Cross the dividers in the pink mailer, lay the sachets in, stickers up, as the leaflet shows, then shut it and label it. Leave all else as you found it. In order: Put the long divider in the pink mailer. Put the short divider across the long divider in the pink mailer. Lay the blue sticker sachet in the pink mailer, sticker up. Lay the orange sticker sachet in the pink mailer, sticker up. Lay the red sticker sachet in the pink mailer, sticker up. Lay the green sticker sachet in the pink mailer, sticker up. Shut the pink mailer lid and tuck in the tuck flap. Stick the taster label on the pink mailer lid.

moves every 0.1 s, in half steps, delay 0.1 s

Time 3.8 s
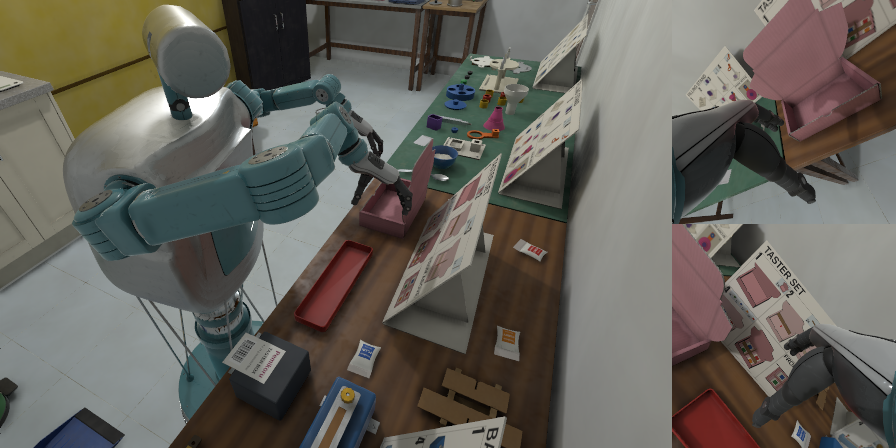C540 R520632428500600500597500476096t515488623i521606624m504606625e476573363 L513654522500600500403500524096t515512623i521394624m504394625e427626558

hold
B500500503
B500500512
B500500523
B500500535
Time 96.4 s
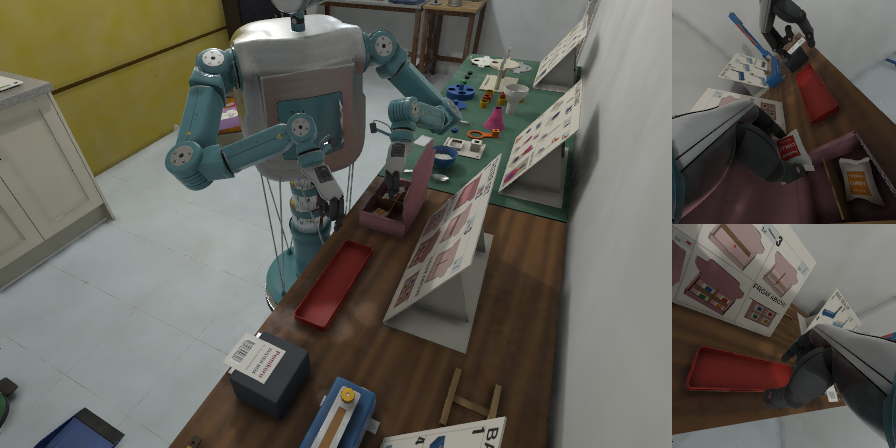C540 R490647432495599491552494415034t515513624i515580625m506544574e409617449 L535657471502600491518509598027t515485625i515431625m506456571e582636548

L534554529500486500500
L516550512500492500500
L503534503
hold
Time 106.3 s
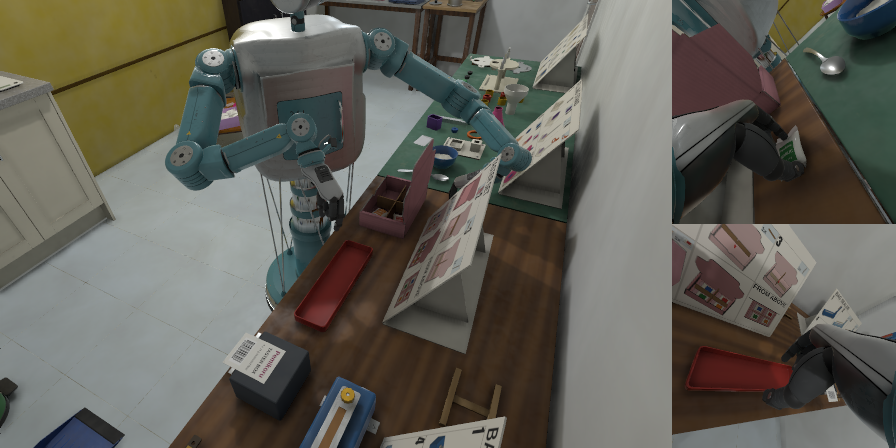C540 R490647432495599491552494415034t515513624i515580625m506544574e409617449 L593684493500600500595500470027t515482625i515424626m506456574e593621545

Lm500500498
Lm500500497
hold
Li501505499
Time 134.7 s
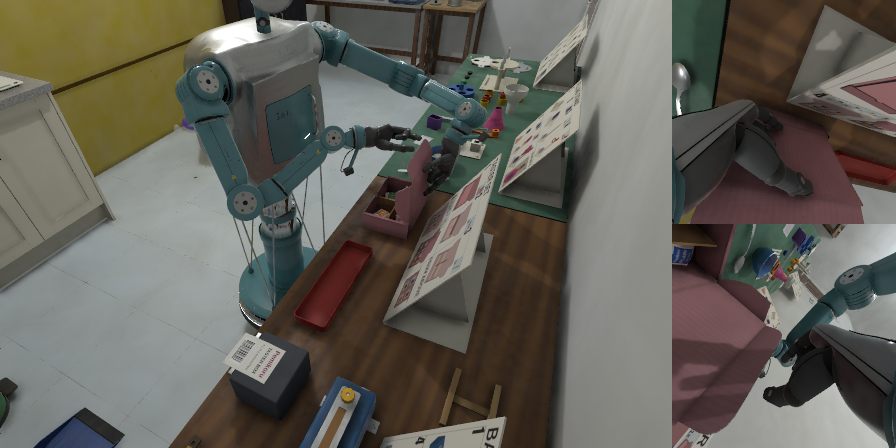C540 R548625485590502456544500590031t515516624i515578625m506543574e436647451 L559655483423530443482405474062t515505624i516401625m507457574e552611565

R527510492499502496500 L506500500
R511516497 L500500500
R497518503
R491516504 L498500501
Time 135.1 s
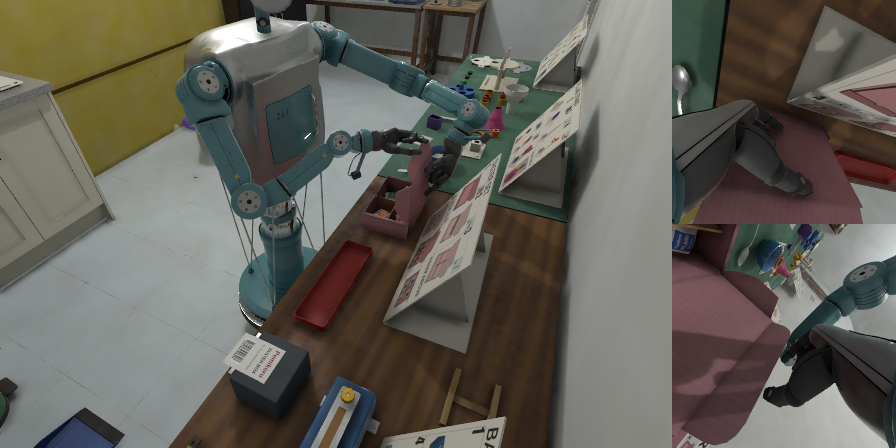C540 R552627484589500455545500589031t515516624i515578625m506543574e438647453 L560655483423529444483405474061t515505624i516401625m507457574e552611564

R486518505
R483522508
R481526510498500500500 L498500501498500500500
R486530507
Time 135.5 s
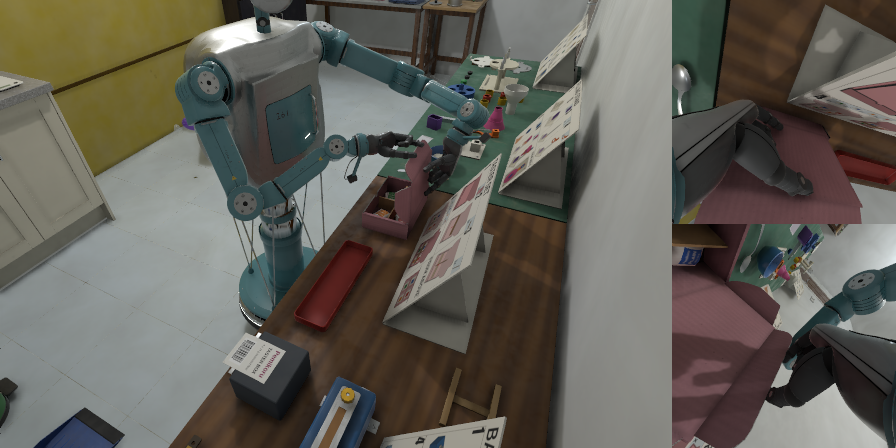C540 R549631485589499455545500589031t514516624i515578625m506543574e434649455 L560655483423529444483405474061t515505624i516401625m507457574e552611564

R491534504t502499500
R495538503500500500500 L500500500500500498500
R498538501t503500500
R500536500501500504500
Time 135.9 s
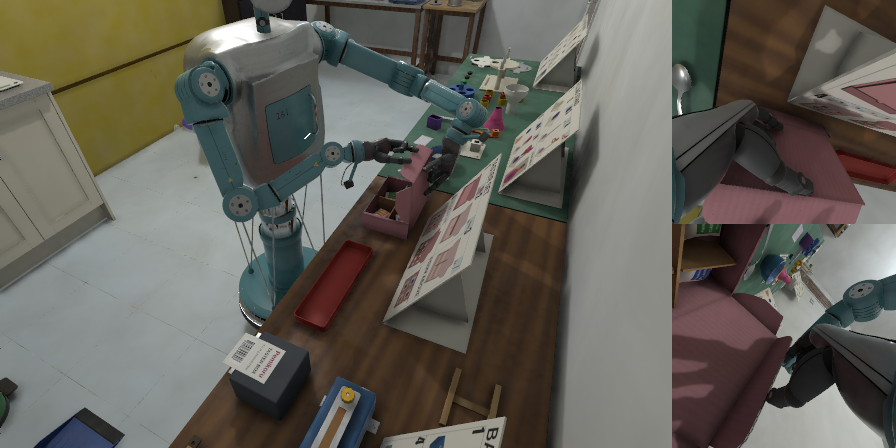C540 R546637487590498456544500590031t513515624i514578625m506543574e430652457 L560655483423530444482405474062t517505624i516401625m507457574e552611565

R502530499504502509500t504500500i502501501 Lt498500500
R503526497505502514500 L498502500t497500500
R505524495506500516500t504500500
R508522494508500517500i501501500 L498500500t497499500
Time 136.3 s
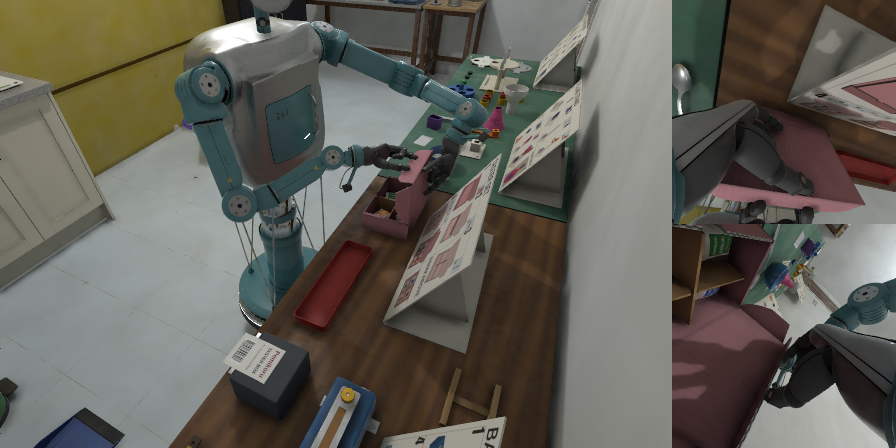C540 R546642487589504455545500589032t514515624i515578626m506543574e429653458 L560655483423530444482405474062t517506624i516401625m507457574e552611565

R512522493508500517500 L498500500t496499500
R513522491506502516500
R515518489506502516500t503501500 L498502500
R517518490508500517500 Lt496499500
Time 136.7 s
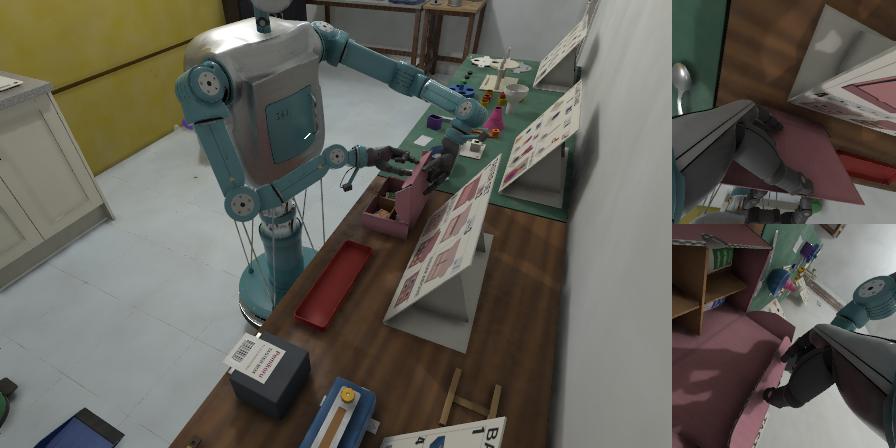C540 R548645486588516456545500589032t515515624i515579625m506543574e432651455 L559654483423530444482405474061t516505624i516401625m507457574e552611565

R519514490505500512500
R519510488502500507500 Lt496499500
R515506491501500504500i501500500
Rt500501501 Lt495499500i499500500
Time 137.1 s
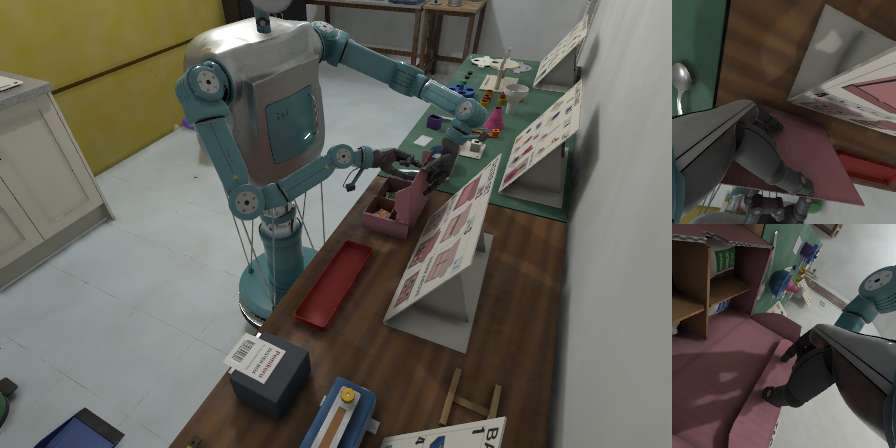C540 R551647484587523457544500590032t517515624i516579626m506543574e436648453 L559655483423530443482405474062t517506624i516401625m507457574e552611565

R505502495i500499500
R505502495t500500501 Lt494498500
Ri499499500
Lt493498500
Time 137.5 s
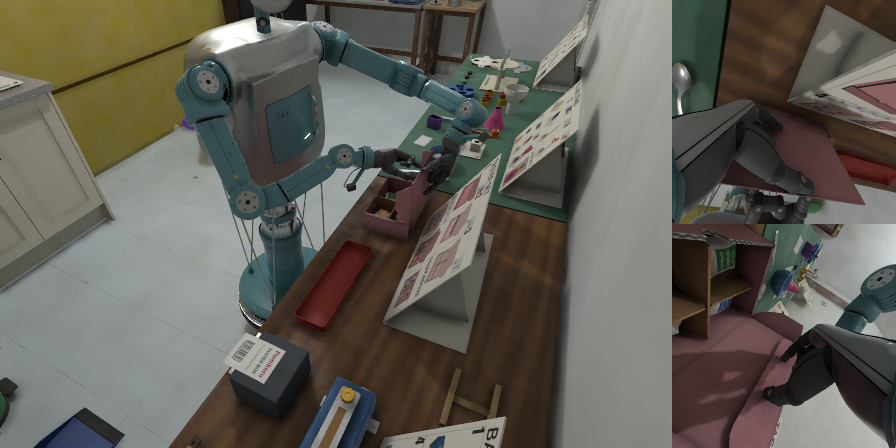C540 R551648484587524457545500589031t516516625i516579626m506543574e436648453 L560655483423530443483405474062t517506624i515401625m507457574e552611565

Rt499500500
R503502497 Li500501500
R499506498t500499500 Lt492498500
R493504502 L498500500
R486498505 L500500500
R480488507501500502500t501499499 Lt494499500
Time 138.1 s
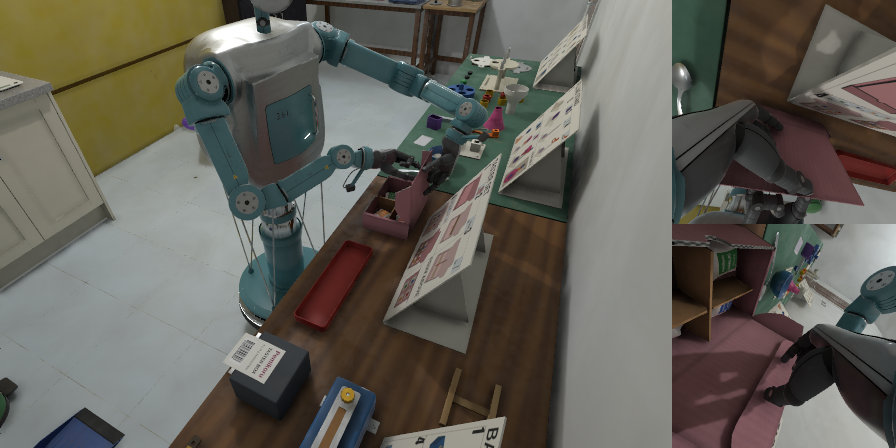C540 R550648485587524457545500589030t514516625i515578625m506543574e436648453 L559655483423530443482405474061t515505625i515401625m507457574e552611565

R477480511502500507500 L502502500
R474474512505500512500
R476470513510500517500 Lt498500499
R477468511513500524500 L502500499
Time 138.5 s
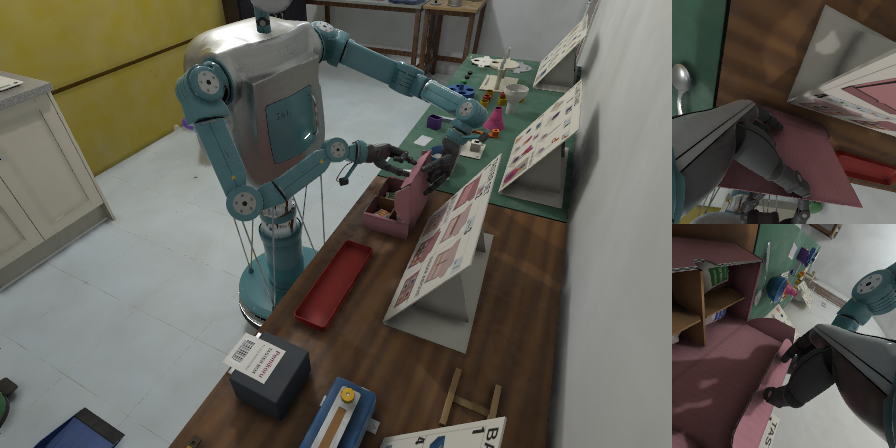C540 R546645487586528457545500589031t515515624i515578625m506543574e435648452 L560655483423530444482405474060t511505625i515402625m507457574e552611565

R479466511514500528500e533480490 L504500499t501500499
R481466510515500531500e539478493 L505498497t503501500
R485472509515500531500e541474492 L507498496t504501500
R488480505513500524500 L509498496t504501500
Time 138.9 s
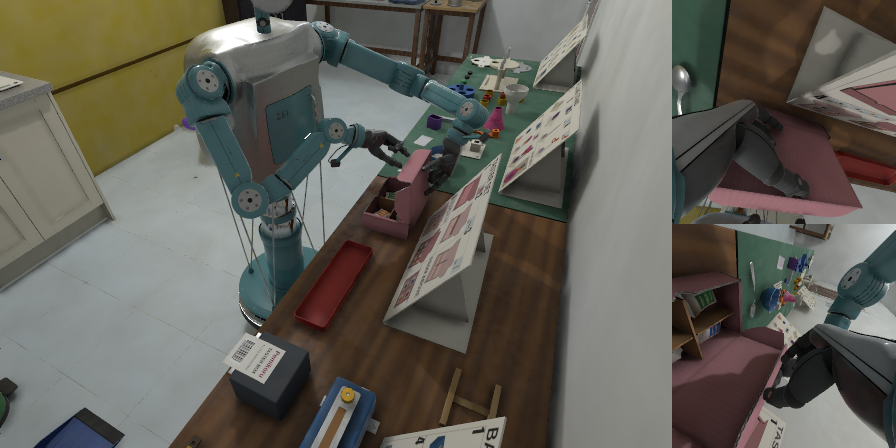C540 R541639489578548461545500589031t515515624i515578625m506543574e441644449 L560655483423530444482405474060t511505624i515402625m507457574e552611564

L505500497
hold
R500500500
hold
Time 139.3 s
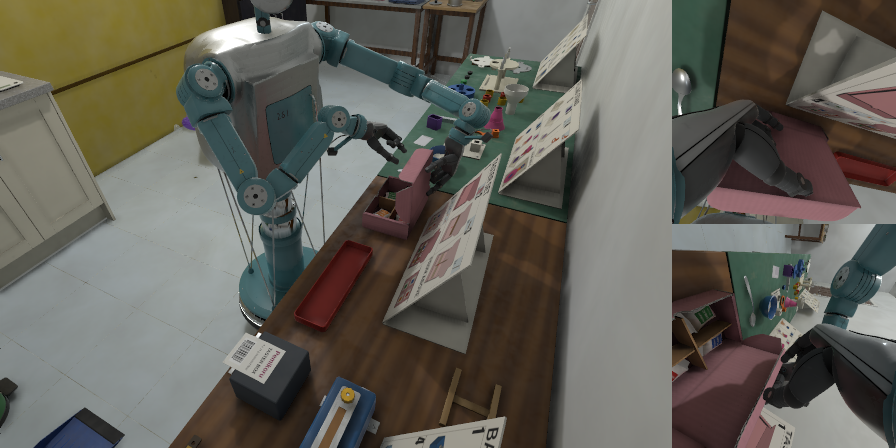C540 R539637490573558464545500589031t515515624i515578625m506543574e445641448 L561654482423530444482405474061t515505624i515402625m507457574e552610563

R500498498500502500500t500503501i500497500 L502500500t500496500i500503500
R499496489505508503500t500508501i500491500 L514496501t500490500i500509500
R497492479513514505500t500512500i500488500 L526488502499500498500t500487500i500512500
R494490467523522506500t500512500i500492500 L532484506492502490500t500487500i500512500
R492488459532528506500t500510498i501490498m500500499 L533482508487502478500t500487500i500512500
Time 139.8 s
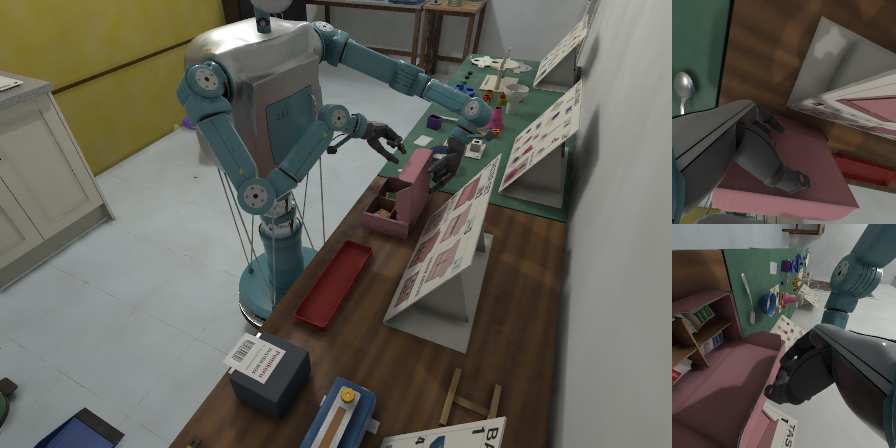C540 R539636488570561463549497587021t515521625i515571626m506543574e445641448 L564653482423530444481405475049t515497624i515410625m507457574e552609561

R490488456537532507500t500499500i500497500m499500500 L534480511483502469500t500487500i500512500
R491490454541536508500t500499500i500499500m499500500 L536476511483504463500t500489500i500512500
R493494455543536509500t501511497i502489497m500500499 L535474515485506461500t500491500i500512500
R495494455545536509500t500501500i499500500m501500500e491500494 L535472517486506459500t500492500i500511500
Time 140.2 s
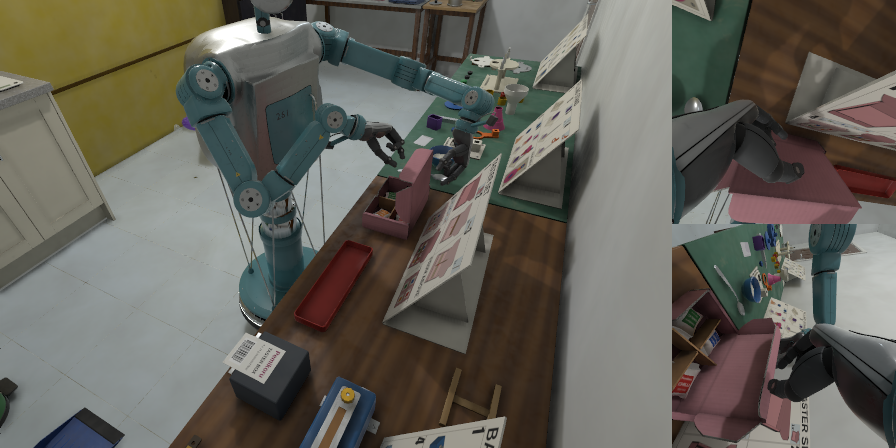C540 R536634479558574466568479570012t515527624i516565625m506543574e442643450 L571650484429539442462409485026t515482624i515425625m507457574e554608570

R494496457545534509500t500504499i500495499e492498490 L534474521488506456500t500492500i500505500
R496496458546534507500t499495502i498506502m500500501e491506502 L533478525490508456500t500499500i500504499
R496502460546534507500 L531480534490508458500t501487496i502516495m500500498
R498504458546534507500e491506502 L530482543486506457500t500498500i500501500m499500500
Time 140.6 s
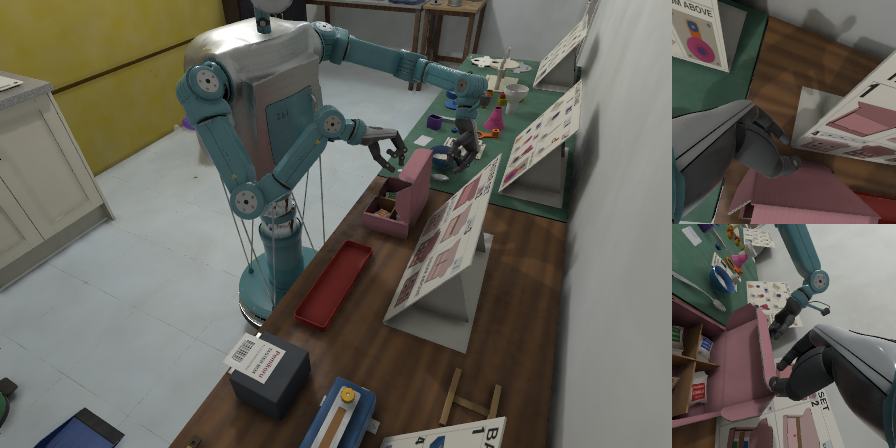C540 R535634470546587480584465542006t516531623i516560625m507543574e440644450 L579645489440555441435424495013t515474624i515434625m507457574e556606581

R500506461548532508500i500502500e490500491 L522484553484506459500t501492498i501506498m500500499
R500506459548530508500 L510488558484510459500t501484495i502513495m500500497
R500510459548530508500 L496492559486514459500t500502501i499497501m500500501e484490595
R500514461548530508500e491504502 L483498558489516460500t500497500i500502500m500500499
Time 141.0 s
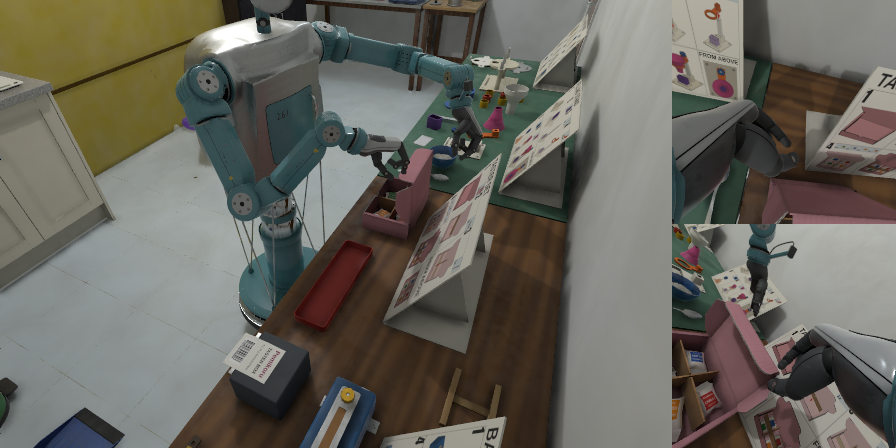C540 R534635463538592502592462508011t515529625i515564625m506544574e439645450 L584642499456565438415448506000t516464622i517445622m506457573e555605598

R501518463547530510500e490498491 L476502554493518461500t499510504i498488504m500500502
R502520461547530510500e492502498 L472506547495518462500i499492502m500500501
R503522462547528510500 L469510540497518464500
R504522466547526510500 L469510533496518468500t500503500
